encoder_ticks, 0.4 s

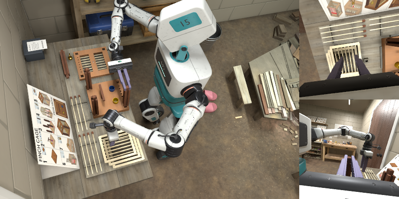R joints 86 58 -98 128 13 20 67, 351 39 1126, 1 100 -1, 100 -1 0, 15. L joints 113 43 -114 95 -76 82 -133, 492 238 974, 1 2 -100, -1 -100 -2, 46. Torso joints 361. Base. Camera 612 706 2328, -26 -41 -87, -94 32 12
3030,2706,930,3503,2191,2274,2816,15,3333,2535,755,3131,1189,2979,536,46,361,0,0,2048

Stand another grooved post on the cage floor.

3033,2706,928,3504,2189,2274,2817,0,3270,2501,749,3007,1224,3008,446,46,361,0,0,2048
